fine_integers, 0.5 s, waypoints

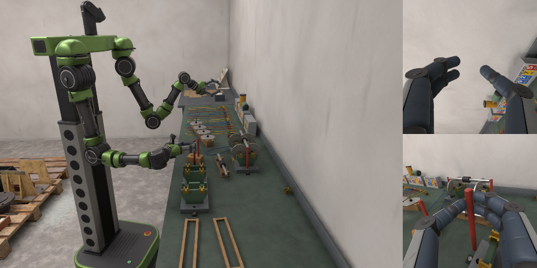R 574 -56 1059, 70 72 -2, 72 -70 0, 7, tips 0 -12 145, 12 12 146, -12 11 147. L 603 461 1259, 91 42 -2, -2 0 -100, 30, tips 0 24 146, 12 -23 147, -12 -23 147. Base. Camera 956 -1307 1600, -24 91 -35, 97 25 -2
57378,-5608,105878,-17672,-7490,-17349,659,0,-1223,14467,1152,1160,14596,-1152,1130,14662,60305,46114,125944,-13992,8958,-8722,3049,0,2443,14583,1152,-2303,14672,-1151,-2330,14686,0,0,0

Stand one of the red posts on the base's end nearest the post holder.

57623,-6212,101409,-17767,-7407,-17416,0,0,-153,14025,1151,315,14269,-1151,-101,14171,60289,46129,125949,-14005,8955,-8720,3054,0,2436,14587,1151,-2336,14680,-1152,-2320,14691,-8,5,-3
